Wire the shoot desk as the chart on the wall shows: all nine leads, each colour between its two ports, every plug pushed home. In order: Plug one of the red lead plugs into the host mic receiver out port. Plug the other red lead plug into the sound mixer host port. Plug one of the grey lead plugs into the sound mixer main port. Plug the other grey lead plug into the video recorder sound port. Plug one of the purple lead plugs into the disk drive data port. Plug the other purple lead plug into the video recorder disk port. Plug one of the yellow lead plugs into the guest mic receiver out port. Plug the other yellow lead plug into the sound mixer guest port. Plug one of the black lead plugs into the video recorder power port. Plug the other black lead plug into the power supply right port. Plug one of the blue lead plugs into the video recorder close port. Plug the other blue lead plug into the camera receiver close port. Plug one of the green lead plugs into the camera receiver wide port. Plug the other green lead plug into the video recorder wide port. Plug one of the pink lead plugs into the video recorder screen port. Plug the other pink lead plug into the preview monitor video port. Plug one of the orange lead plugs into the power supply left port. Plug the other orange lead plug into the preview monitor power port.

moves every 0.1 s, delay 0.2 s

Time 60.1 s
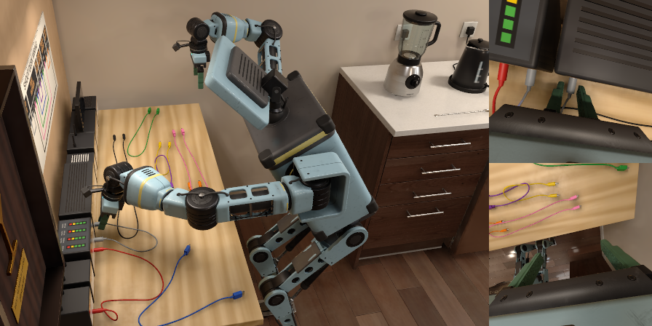C536 R466724698499600500479500598110e535685730 L396783547465593492478500598026e483731515

L510468495
L518457490500501499500
L529455485500502497500e511476467
L539461480501503496500e516478458
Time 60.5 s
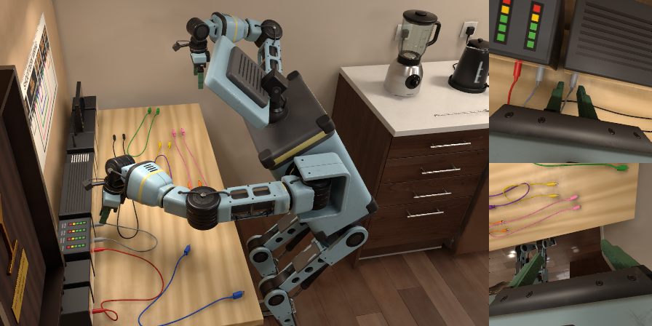C536 R466724698499600500479500598110e535685730 L399773546465593492478500598026e483728511

L546466477501503496500
L550469474500503496500
L551468474500503496500
L551469474501504495500
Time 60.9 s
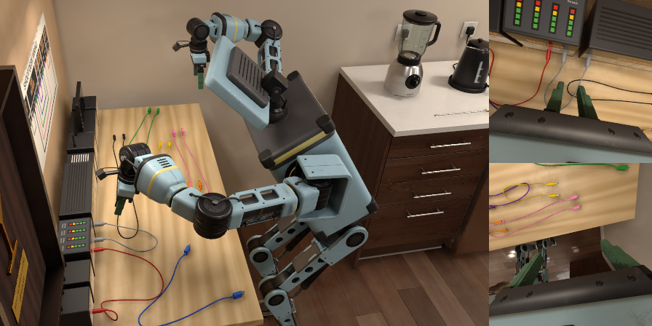C536 R466724698499600500479500598110e535685730 L416756538468595495482500598026e490719494

Re499500500 L551468474501504495500e529486465
L551469473500503495500e530486468
L551468474500503495500e531487471
L551468474500504495500e532486474
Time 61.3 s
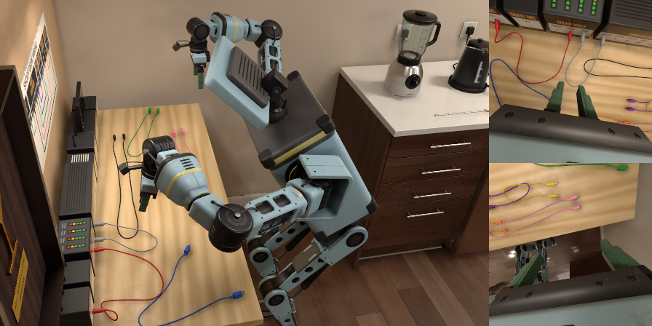C536 R466724698499600500479500598110e535685730 L439743527473596497488500599026e503714478

L551469474500504495500e537481475
L551468474500503496500e541477477
L551469474500503495500e542479480
L549470475500504495500
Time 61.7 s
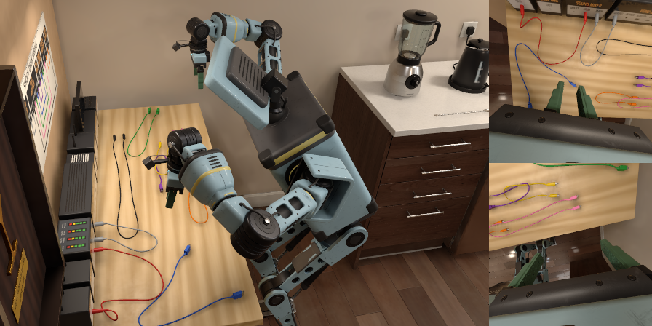C536 R466724698499600500479500598110e535685730 L461729517478598499493500600026e518707466

L542473478500503496500
L530481484500502497500
L518489491
L508495496
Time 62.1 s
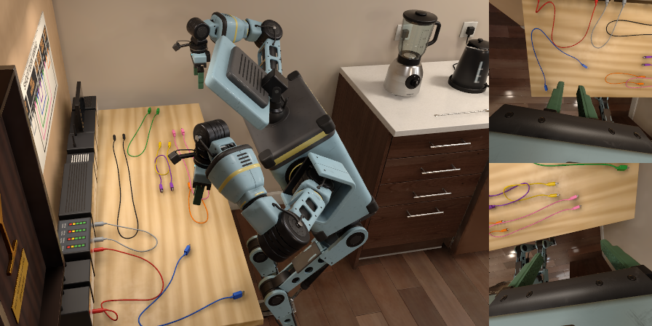C536 R466724698499600500479500598110e535685730 L481717508482598500497500600026e534702459

L502499499500500499500
hold
hold
hold
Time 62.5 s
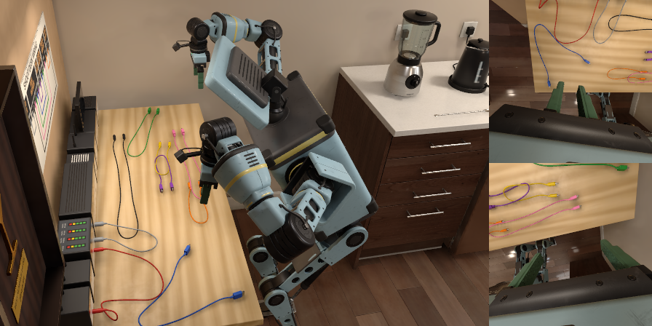C536 R466724698499600500479500598110e535685730 L484715506484599500498500600026e537701458

R499502500499499500500
R498506501497498500500
R496510501496498501500
R494514500494496501500
R493518498493494501500e495523511
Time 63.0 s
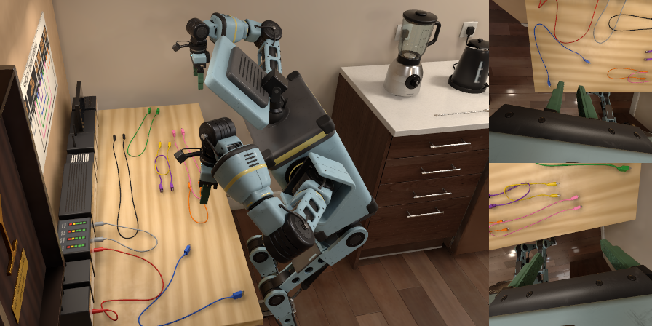C536 R465726698499600497477502597110e534688731 L484715506484599500498500600026e537701458

R491522496491493502500e492528512
R488525492490492502500e489532512
R485528487489490502500e484533510
R483529482489487503500e482537509
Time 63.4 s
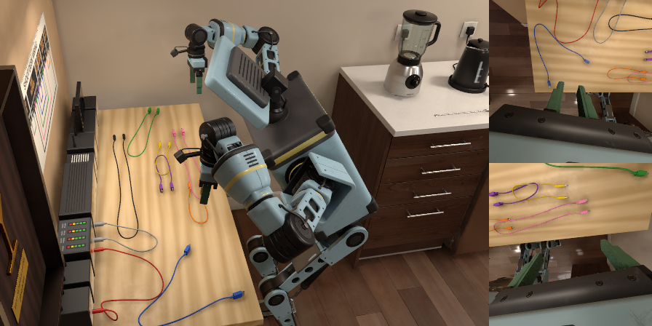C536 R462734697498599485468513594110e531699736 L484715506484599500498500600026e537701458

R482529476489485504500e477537506
R480529468489483504500e471538503
R479528461490482505500e466536500
R479525455491480506500
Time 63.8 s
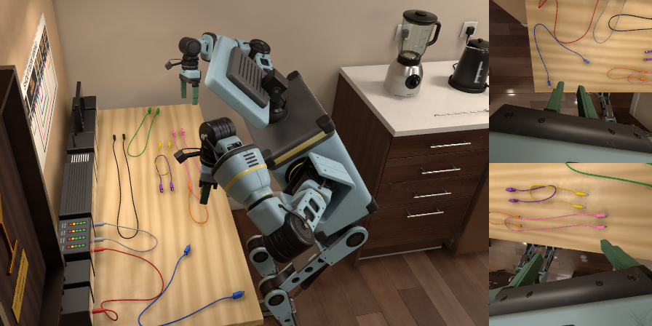C536 R455747688499595469449527582110e520715738 L484715506484599500498500600026e537701458

R480522449492478506500
R483520445493477506500e456525486
R485515442494477507500e458516483
R488510441496477509500e457509479
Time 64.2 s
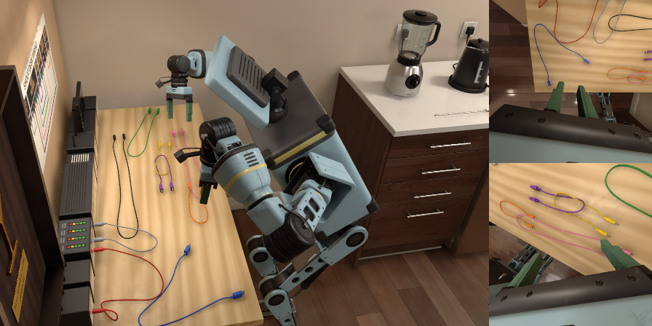C536 R447756670503591458428531562110e507726735 L484715506484599500498500600026e537701458

R493509442498476509500e458506476
R496507444499476509500e459501473
R498505447500478509500e463496473
R501504452501479509500e467492473
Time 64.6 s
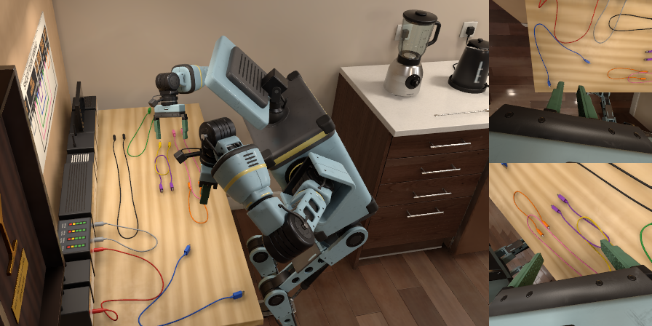C536 R443762645509589454408525530110e489731725 L484715506484599500498500600026e537701458

R503503457502480509500e470489472 L500499500
R503503464503482508500e474488473
R504503469503485507500e480488478
R504502475503487507500e484488480
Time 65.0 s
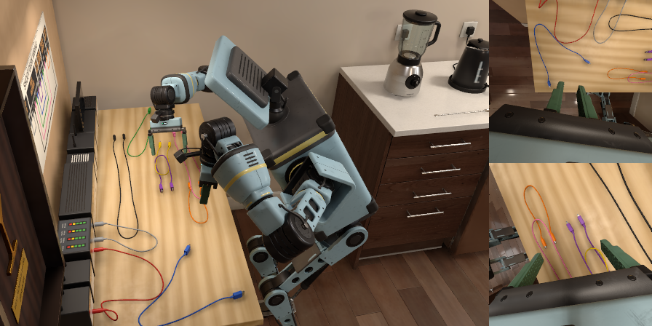C536 R444764622512591460401510495110e471727709 L484715506484599500498500600026e537701458

R504502481502489506500e488490484
R502502486502492504500e491490487
R502501491502495503500
R501500495
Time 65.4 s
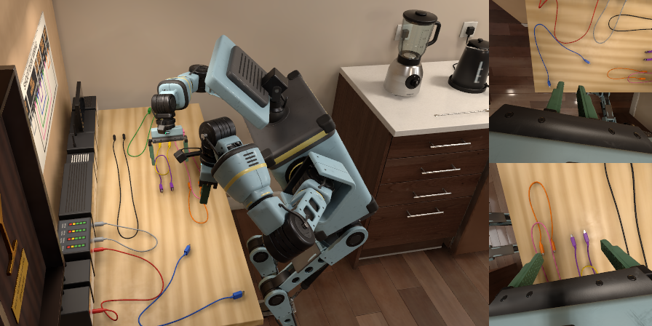C536 R446765612510593465402502478110e467723703 L484715506484599500498500600026e537701458

R501501498500499500500
hold
hold
R500516501500500500460
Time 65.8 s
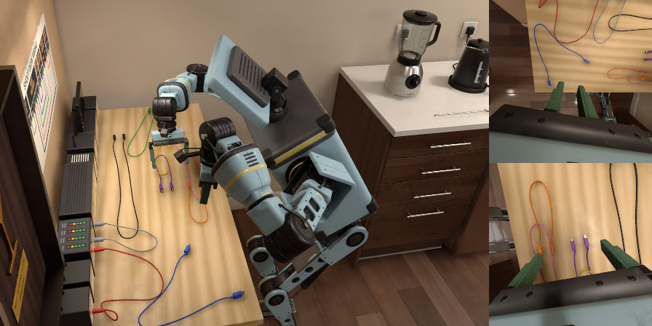C536 R446766610509594467404500473110e465722700 L484715506484599500498500600026e537701458

R500531501500500500460
R500536500500500500460
R500531500500500500460e500511500
R500519500500500500460
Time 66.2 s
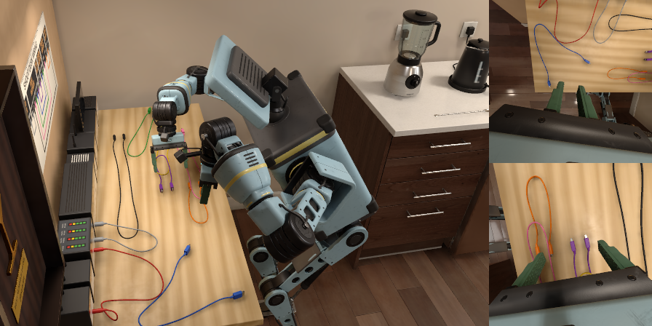C536 R446772610509594467404500473093e465725701 L484715506484599500498500600026e537701458

R500505500500500500470
R500500500
hold
R499501500500500500488
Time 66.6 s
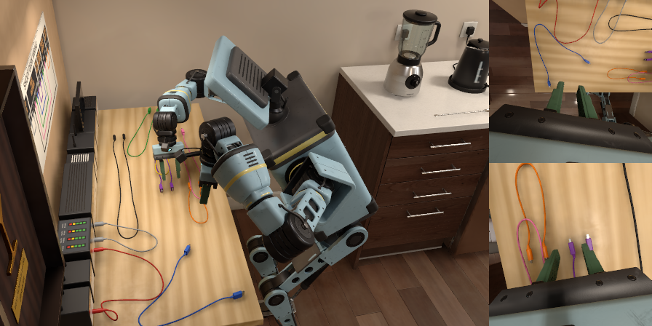C536 R446781610510594467404500473034e465728701 L484715506484599500498500600026e537701458

R498503500501501495500
R496506499502501489500
R494508499504501484500
R494510498504501482500
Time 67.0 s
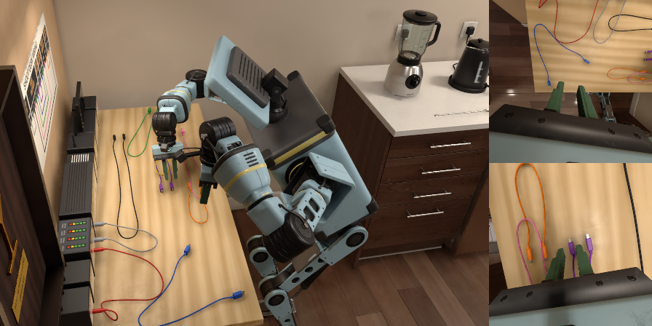C536 R446782610514594468404506474022e464729699 L484715506484599500498500600026e537701458

R496510498503501486500
R498510499502501492500
R499510500
R500510501501500498500
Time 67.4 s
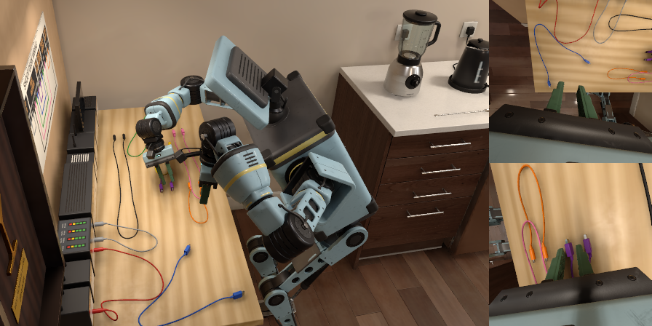C536 R444786609534590473407528476022e460733691 L484715506484599500498500600026e537701458

R502507501501500495500
R505505501502500492500
R507507502503500489500e496503491
R507509502503500489500
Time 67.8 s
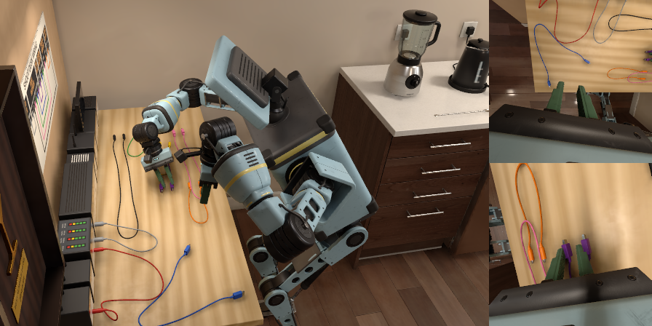C536 R444788609540588474409534477023e460734690 L484715506484599500498500600026e537701458

R505509501501500498500
R504508501498500510500
R502507501496501517500
R503504501496500518497
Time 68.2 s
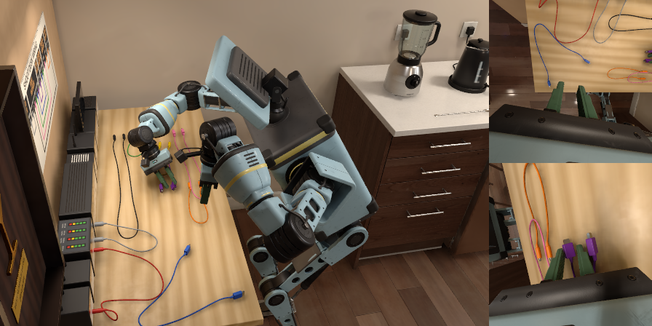C536 R447790610547585477412542478022e460735690 L484715506484599500498500600026e537701458

R503504501497500518500
R503504502497500517500
R502503502496500516500e510495516
R501502501497500513500
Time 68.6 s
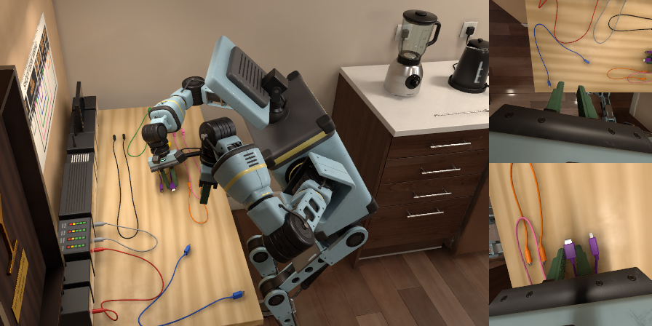C536 R447791610523593471404516476020e464734698 L484715506484599500498500600026e537701458

R500501501498500507500
R500500500499500502490
R500500500500500500490
R500500500500500500490
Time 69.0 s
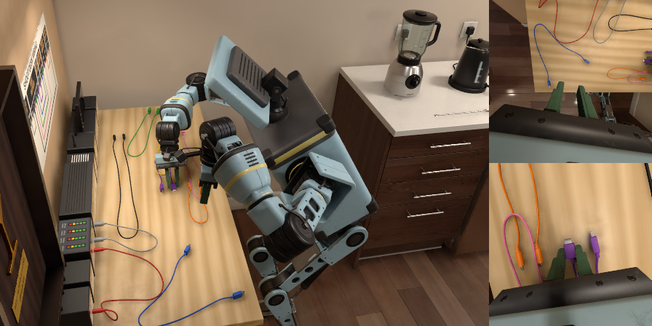C536 R448792611509594467403500476020e466732702 L484715506484599500498500600026e537701458

hold
hold
hold
R498488500500502500500
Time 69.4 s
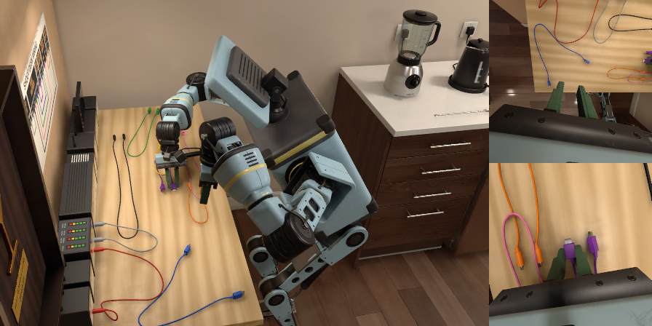C536 R448792611508594467403500476019e466732702 L484715506484599500498500600026e537701458

R495475501500505500500
R491464502500508500500
R486459503500511500500
R478465504500517500500
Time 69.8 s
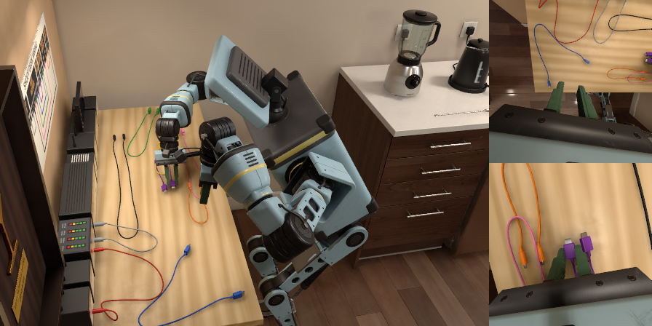C536 R447787611507594466402500479019e466730702 L484715506484599500498500600026e537701458

R469476505501523500500e499484499
R462488507500528500500
R457495509500531500500
R454499510500533500500
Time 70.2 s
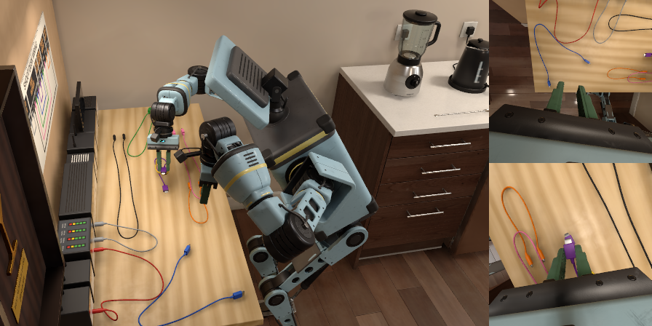C536 R437772612499594466400500504019e466724702 L484715506484599500498500600026e537701458

R452498510500534501500
R451498510500535501500
R452498511501535501500e490494483
R453498512501534500500e489493480
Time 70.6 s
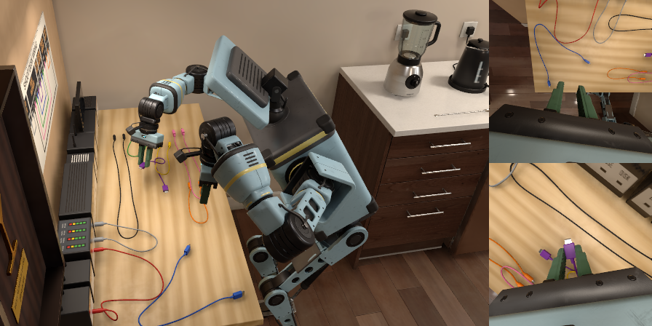C536 R418770616483594470413501550019e464723699 L484715506484599500498500600026e537701458

R455498511500532501500e488494477
R461503509500528501500
R468509508500523501500
R476516507500517500500
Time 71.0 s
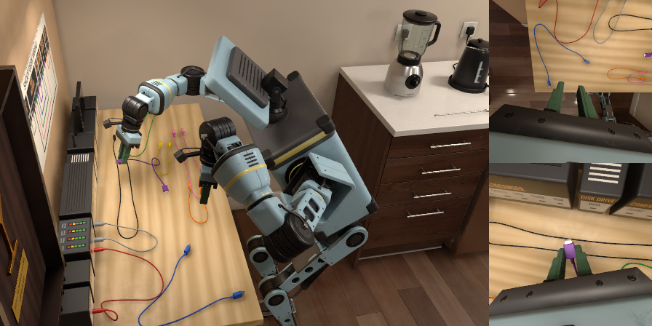C536 R397770620471594482449500586019e460720691 L484715506484599500498500600026e537701458

R481519505500511500500
R487520503500507501500
R491518502501505501500
R495510500
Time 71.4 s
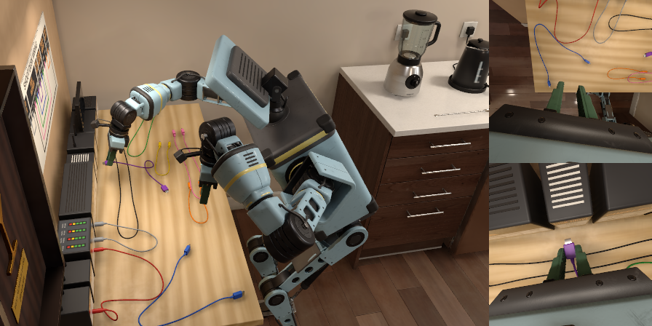C536 R386775623467594491474501596019e457723683 L484715506484599500498500600026e537701458

hold
R500500501
hold
hold
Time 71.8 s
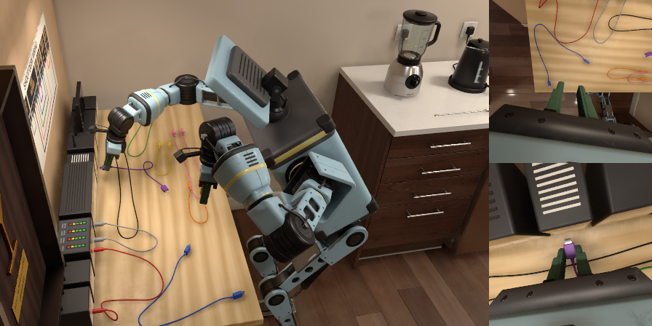C536 R383780623466594493478499598019e456725681 L484715506484599500498500600026e537701458

hold
R499501500
R498503501
R496504501
R496504502
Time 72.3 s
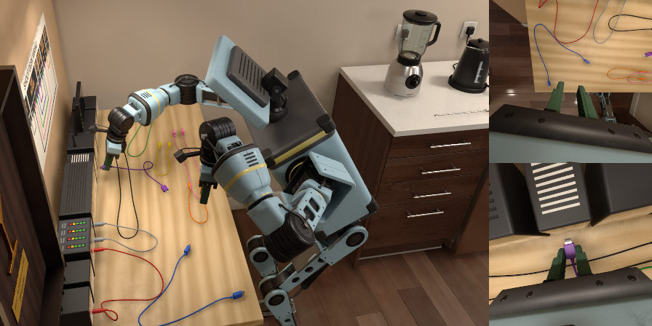C536 R383781623466594493478499598019e456725681 L484715506484599500498500600026e537701458

R496503501500501501500
R495502500
R495502499
R495502499
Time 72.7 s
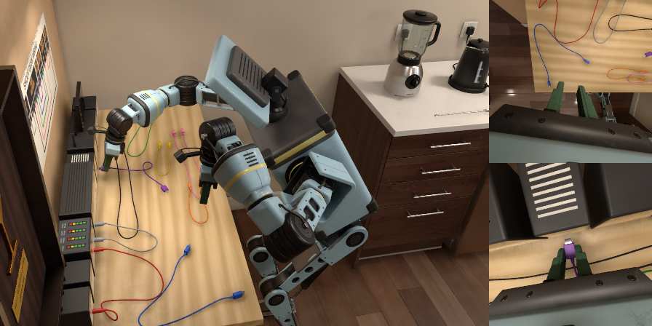C536 R381782624465594493479499598019e456726680 L484715506484599500498500600026e537701458

R495501499
R495500499
R494499499
R494499499
